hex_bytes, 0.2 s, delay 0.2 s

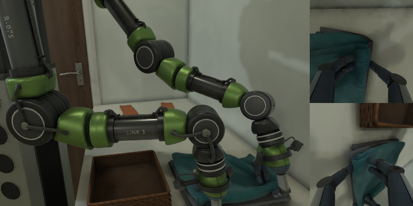R 123 402 506, 5 83 56, -25 -54 81, 31, tips 0 -25 146, 12 23 147, -12 23 147. L 305 405 544, 15 96 25, 22 21 -95, 31, tips 0 25 145, 12 -24 147, -12 -24 147. Base. Camera 469, -1 28 96, 100 3 0

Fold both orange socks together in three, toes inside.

8067D87D0800800800ABE8007D680180081880180081C8008008277F980F8157FEAA68008188018007F28008007E4800800800800
